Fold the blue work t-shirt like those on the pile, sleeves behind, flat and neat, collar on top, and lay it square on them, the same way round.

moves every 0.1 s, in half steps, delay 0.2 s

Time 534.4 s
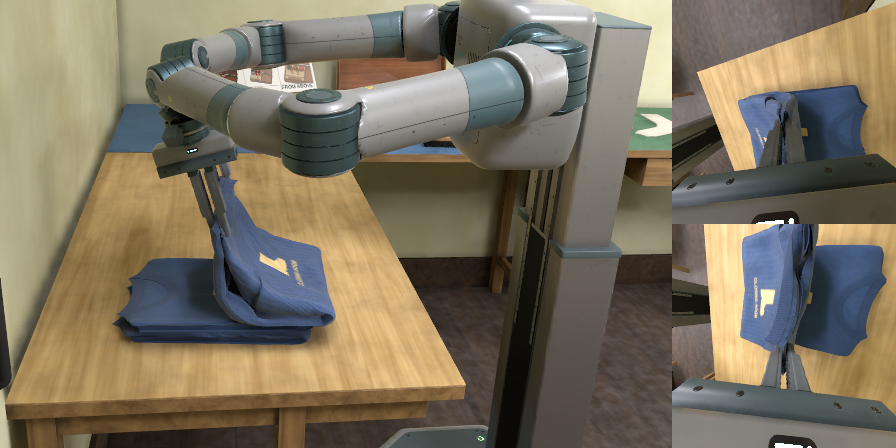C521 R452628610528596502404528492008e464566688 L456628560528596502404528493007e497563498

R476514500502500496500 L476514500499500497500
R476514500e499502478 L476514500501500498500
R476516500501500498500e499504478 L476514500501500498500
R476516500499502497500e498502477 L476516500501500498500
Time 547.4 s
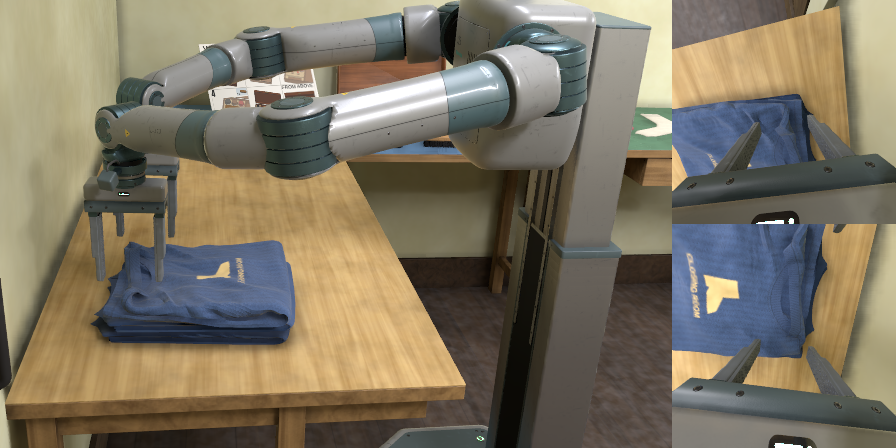C521 R413649607500600500400500493086e463569676 L417649557500600500400500492087e490569513

hold
hold
L503498499
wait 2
L503498504
L503500508499500502500
L502502514500500504500
L502506519499500506500
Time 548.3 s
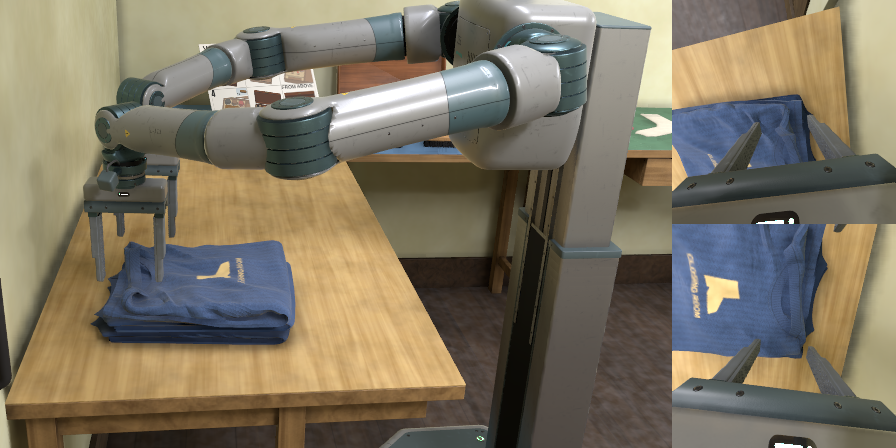C521 R413649607500600500400500493086e463569676 L417649557500600500400500492087e490569513

L502508523500500509500e497504507
L502512525500500509500
L501514527499500511500
L501518527499500511500
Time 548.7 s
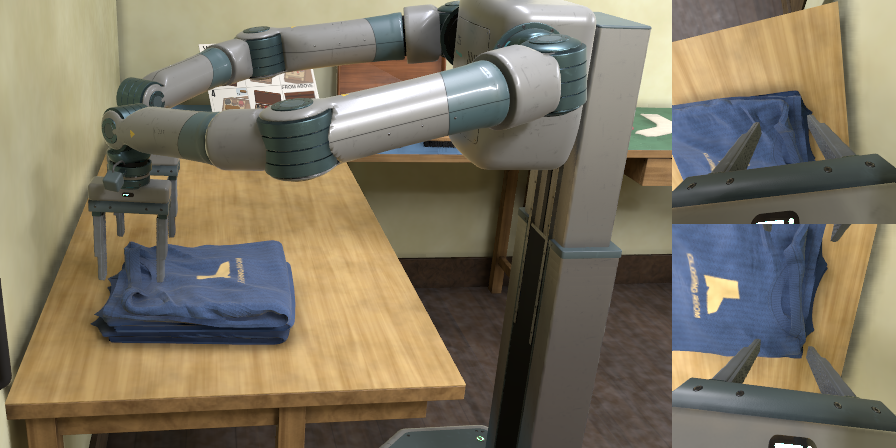C521 R413649607500600500400500493086e463569676 L417650560496600500400496493087e490570513

L500520524499500513500
L500522524499500513500
L497522521498500514500
L496524518500500515500
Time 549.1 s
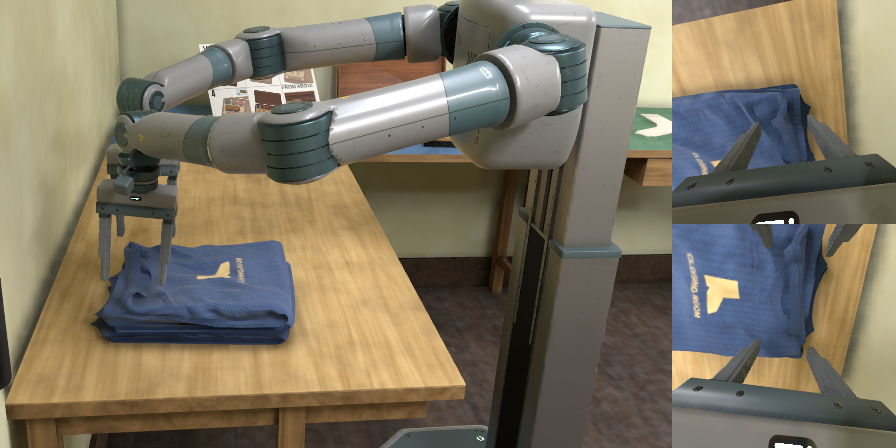C521 R413649607500600500400500493086e464569676 L417653564490600499401490492087e490571513

L494524513500500513500
L492526507500500513492
L486520502
L478514499499500506490
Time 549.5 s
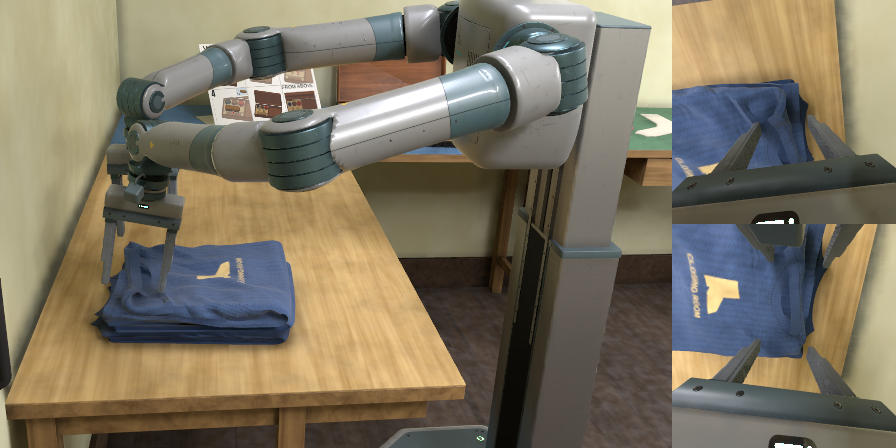C521 R414649607500600500400500493086e464569676 L416657567483598498402483493087e491574513

L473504496500500504500
L471498495500500504488
L469494495499500506500
L469490495498500508492
